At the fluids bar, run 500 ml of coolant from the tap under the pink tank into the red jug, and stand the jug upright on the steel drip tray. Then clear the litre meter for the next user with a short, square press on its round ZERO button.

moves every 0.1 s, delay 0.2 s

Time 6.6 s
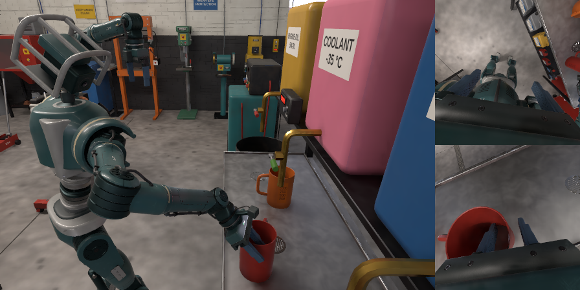C526 R536657389565574483475500403044e450580357 L426556507500600499568500427110e363521542

R500500500500500500467
hold
hold
hold
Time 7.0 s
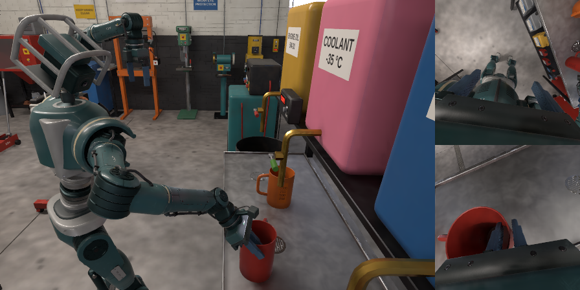C526 R536657389565574483475500403015e450580357 L426556507500600499568500427110e363521542

hold
hold
R500498500
R501496501
R505494506500498500500
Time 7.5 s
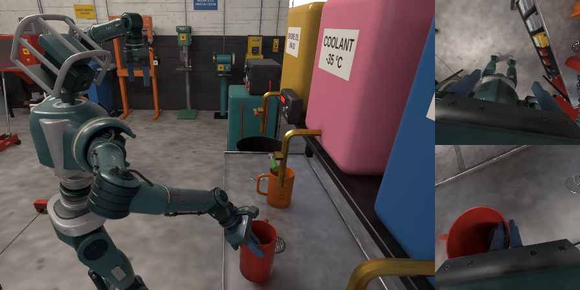C526 R536657389565574483475500403009e450580357 L426556507500600499568500427110e363521542

R511493514500495500500
R518495522500493500500
R525497530501491500500
R528498533501490500500
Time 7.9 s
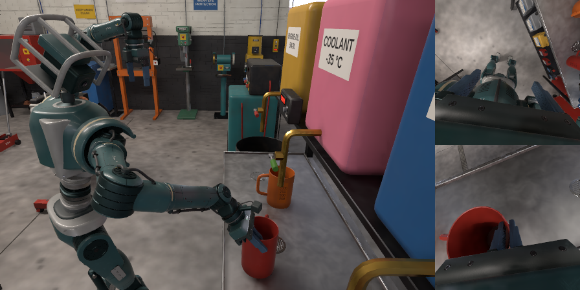C526 R539654393565574486479499402009e451580357 L426556507500600500568500427110e363521542

R528498534500490500500
R526500532500491499500
R523502529501492499500
R517504521501494500500
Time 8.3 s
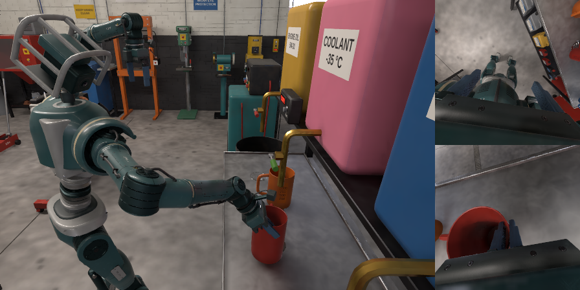C526 R552654407567575496494500400009e462584363 L426556507500600500568500427110e363521542

R511506513
R505506506
R501505503
hold
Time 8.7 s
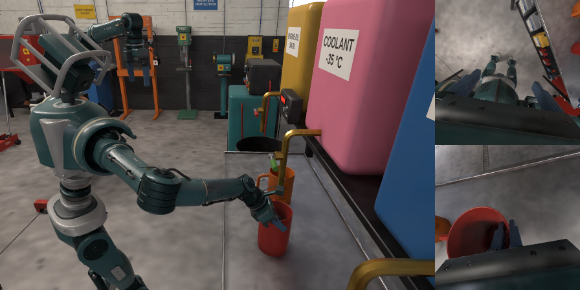C526 R559656415567574501501500400009e469587368 L426556507500600500568500427110e363521542

hold
hold
R500502500499500500523
hold
hold
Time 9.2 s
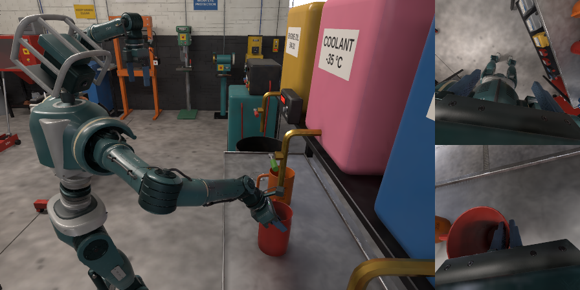C526 R559657415567574501500501400009e470588369 L426556507500600499568500427110e363521542

hold
R500499499
hold
R500499500
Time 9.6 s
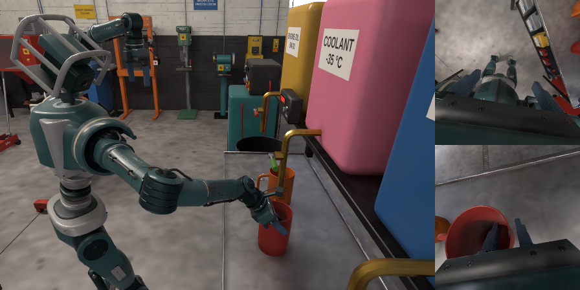C526 R559657415567574500501500400032e470588369 L426556507500600499568500427110e363521542

R496495500
R491490500
R485483500
R480477499501500500510e483495486
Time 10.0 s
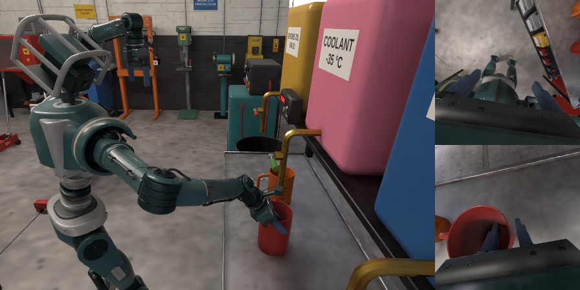C526 R558656415567574500500500400032e470588368 L426556507500600499568500427110e363521542

R479475500503502499500
R481476500506504498500
R484477500510507497500
R487479500513509496500
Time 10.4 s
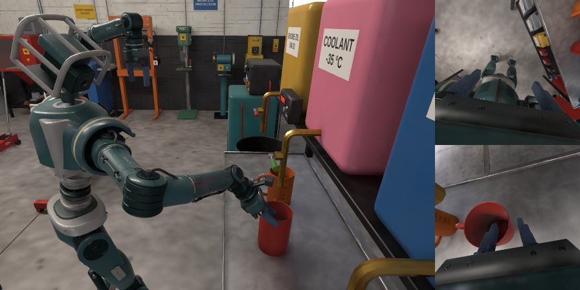C526 R549646415568573501499503400042e463585363 L426556507500600499568500427110e363521542

R489480501515510496500
R489480501515510495500
R489480500515510495500
R488480500515510495500
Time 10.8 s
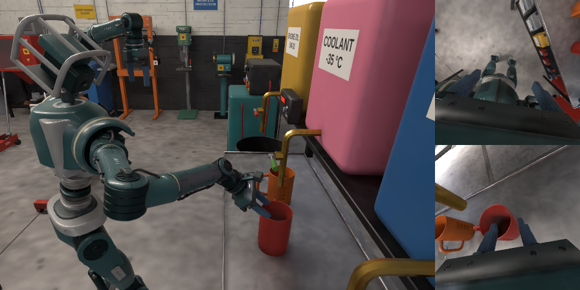C526 R543636415573568506486524404042e455583359 L426556507500600499568500427110e363521542

R489480500515510495500e482505492
R489481500515510495500e483507493
R489480500514510496500e484508493
R489480499514510496500
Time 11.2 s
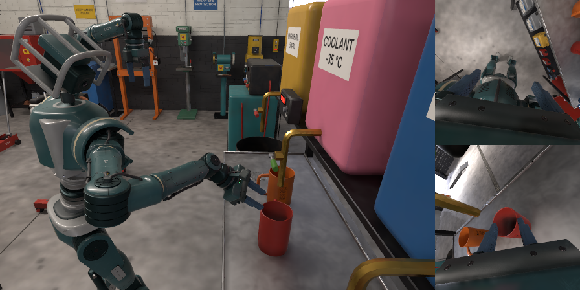C526 R538627416579560509474546415042e447584355 L426556507500600499568500427110e363521542

R491478499515510495500
R493477499515510495500
R495476500515510495500
R497476499515511495500
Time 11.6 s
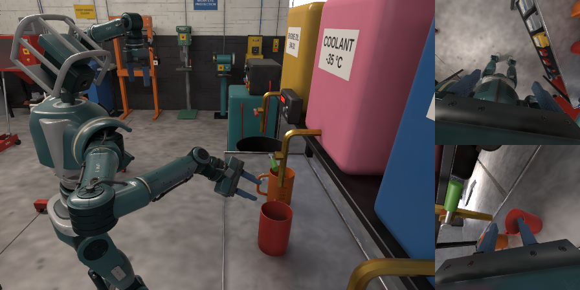C526 R534619415584554509467563430042e440587353 L426556507500600500568500427110e363521542

R498475499515510495500
R497475499515510495500
R497476498514510496500e502511501
R497475498514510495500
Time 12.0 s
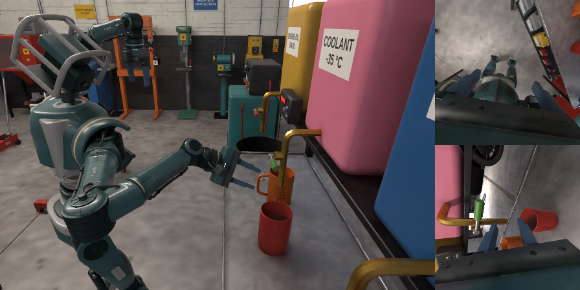C526 R532607415590544507463581455042e437590352 L426556507500600499568500427110e363521542

R498475499515510495500
R500478498515510495500
R505484498514510495500
R509491499512509496500
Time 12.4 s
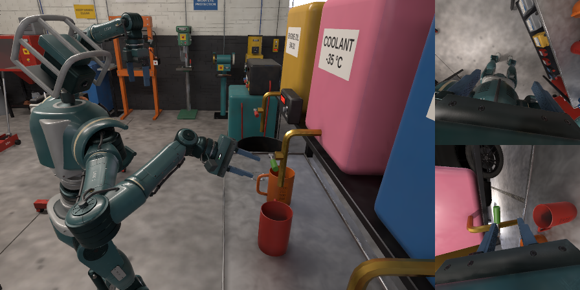C526 R530596414593536502465591480042e439594352 L426556507500600499568500427110e363521542

R511497499509507497500
R509501499506504498500
R505501500
hold
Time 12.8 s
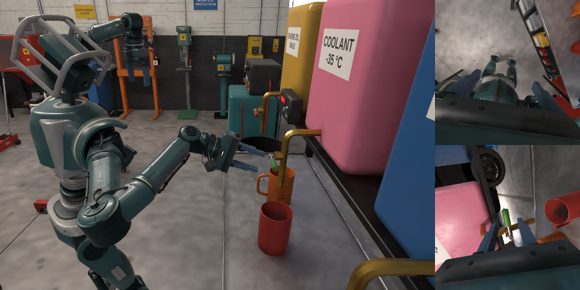C526 R534593413595531496469595500042e443595354 L426556507500600499568500427110e363521542

hold
R500501500
R503501500
R507502500500501500500
R512503500
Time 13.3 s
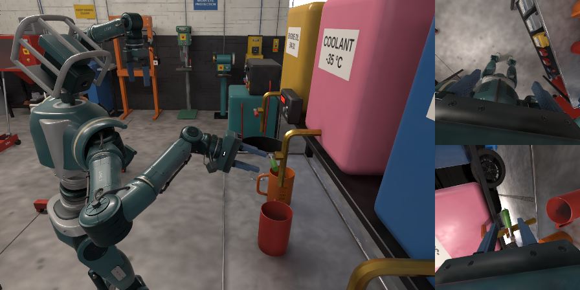C526 R535593413595531496469595501042e444595354 L426556507500600500568500427110e363521542

R517504501
R519505501
R519505501
R514503501
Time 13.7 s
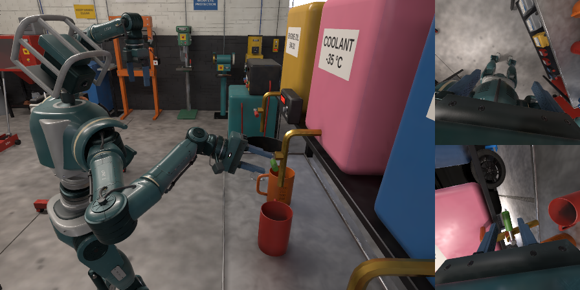C526 R539594413595531495469595502042e447594355 L426556507500600499568500427110e363521542

R509502501
hold
hold
R500500500500500500460
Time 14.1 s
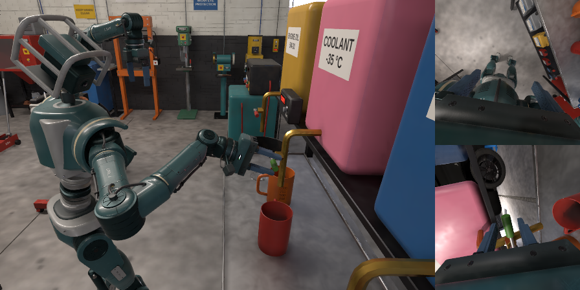C526 R546596414595531495469595502042e451593357 L426556507500600500568500427110e363521542

R500500500500500500460
R500500500500500500462
hold
hold
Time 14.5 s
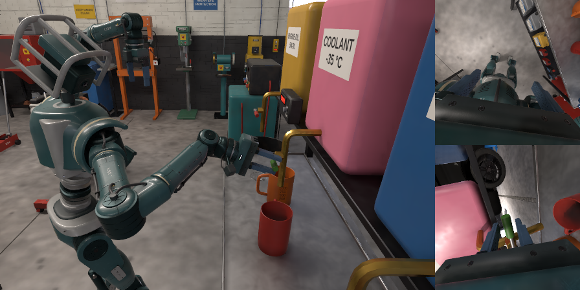C526 R547596414595531496469595502029e451593357 L426556507500600499568500427110e363521542

hold
R500498500499500500500
R500495500492500500500e505501503
R500491500486500500500
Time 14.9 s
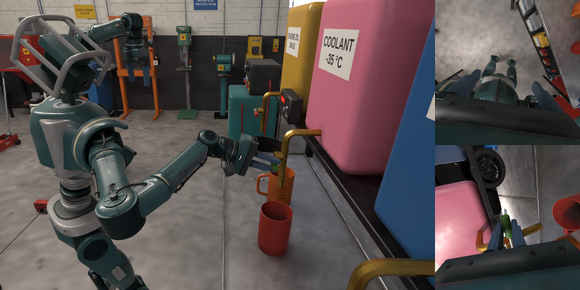C526 R547596414595531496469595502017e451593357 L426556507500600499568500427110e363521542

R500490501483500500500
R500489501482500500500
R500489502482500501500
R500490502483500501500
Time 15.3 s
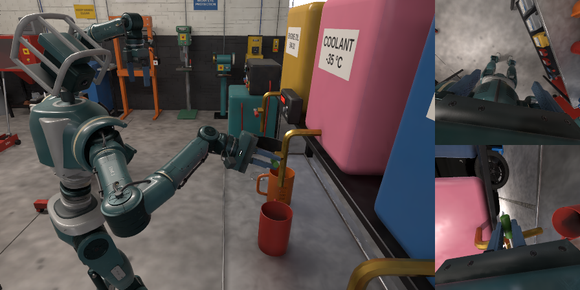C526 R547594414595531490468594485017e454592358 L426556507500600500568500427110e363520543

R500490503483500500500
R500490503483499500500
R500490504483499500500
R500490505483500500500
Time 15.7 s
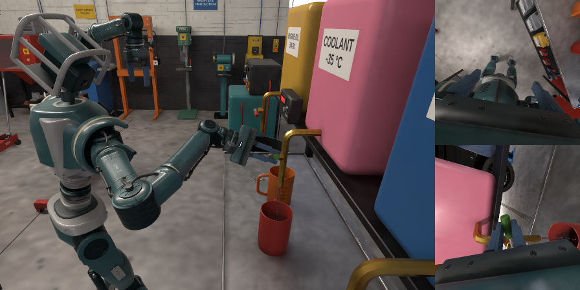C526 R547590415594529483467587463017e459590361 L426556507500600499568500427110e363520543

R500490505483500500500
R500490506483500500500
R500491506483500500500
R500491506484500500500
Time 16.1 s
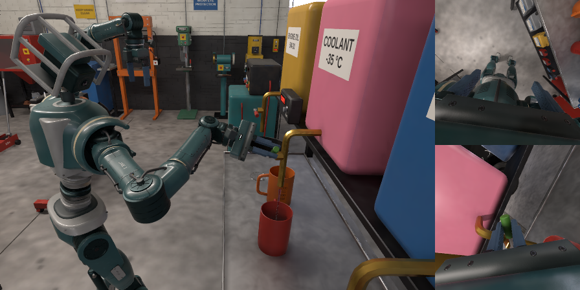C526 R547586417594524475466571439017e464588364 L426556507500600500568500427110e363520543

R500492506487500500500
R500494504490500500500
R500494503492500500500
R500495503493500500500e503495503 Le500501500
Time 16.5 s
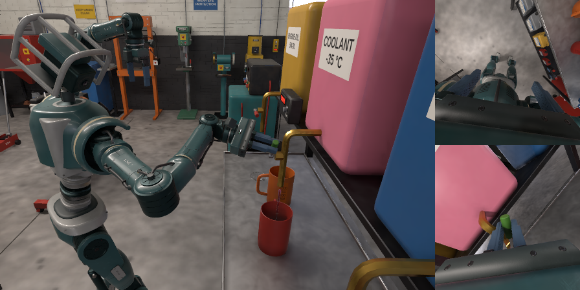C526 R547584420594518470465554423017e469588368 L426556507500600500568500427110e363520543

R500496502493500500500e502491502 Le500502500
R500496501494500500500e500490502
R500496502494500500500e500491502
R500497501494500500500e499488502
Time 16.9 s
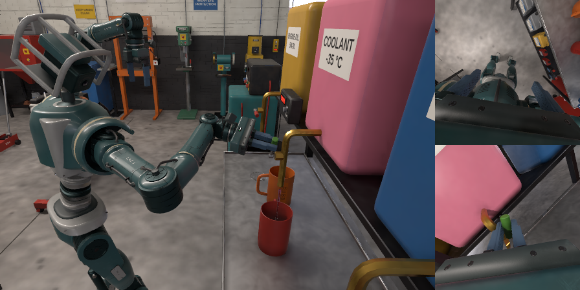C526 R547583421594515468465544418017e470586369 L426556507500600499568500427110e363520543

R500497501494500500500e499486501
R500496501493500500500e500487502
R500496502490500500500e501483504
R501495503487500500500e501476506
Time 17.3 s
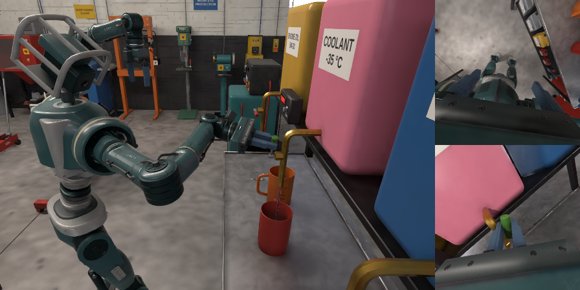C526 R547582422594513467465538415017e471581370 L426556507500600499568500427110e363521543

R501495505484500500500e502474508
R501495506482500500500e503473511
R501495505484500500500e502475511
R501496502e501486507
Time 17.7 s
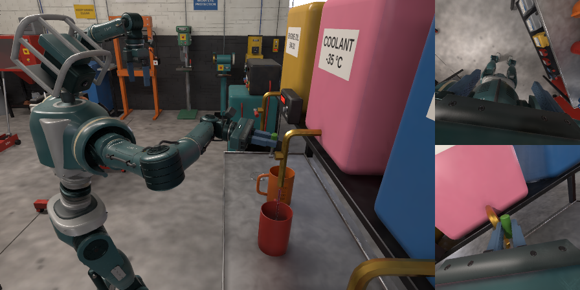C526 R547581425594508466465524410017e472573373 L426556507500600499568500427110e363521543

hold
hold
hold
hold
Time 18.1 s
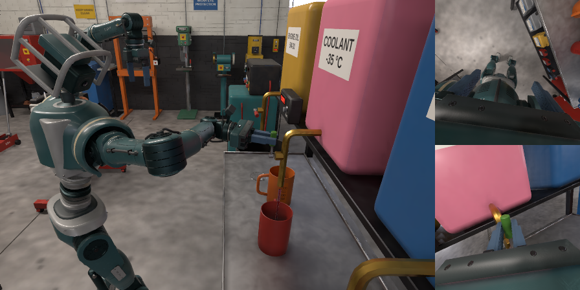C526 R547581427594503465465510407017e473568375 L426556507500600499568500427110e363521543

hold
hold
hold
hold
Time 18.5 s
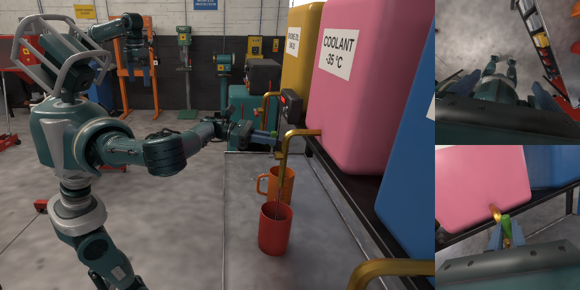C526 R547581427594503465465509407017e473568375 L426556507500600499568500427110e363521543

hold
hold
hold
hold
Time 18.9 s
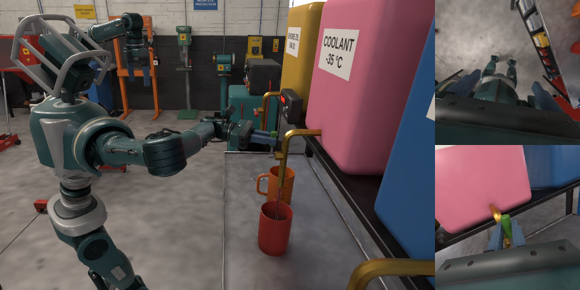C526 R547581427594503465465509407017e473568375 L426556507500600499568500427110e363521543

hold
hold
hold
hold
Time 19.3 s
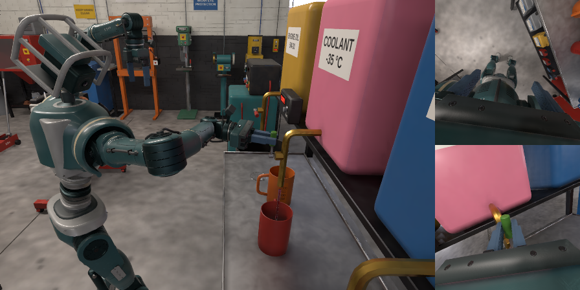C526 R547581427594503465465509407017e473568375 L426556507500600499568500427110e363521543

hold
hold
hold
hold
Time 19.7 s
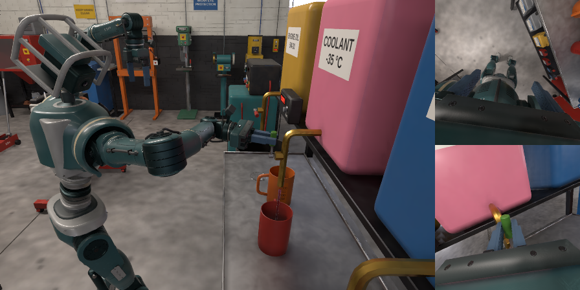C526 R547581427594503465465509407017e473568375 L426556507500600499568500427110e363521543

hold
hold
hold
hold
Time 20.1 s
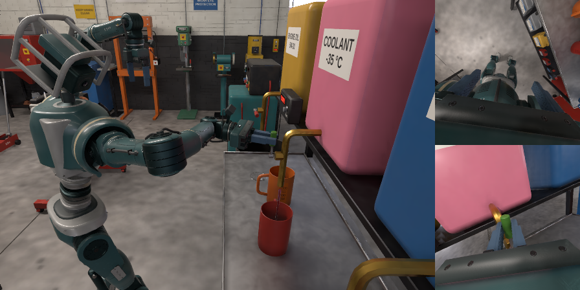C526 R547581427594503465465509407017e473568375 L426556507500600499568500427110e363521543

hold
hold
hold
hold
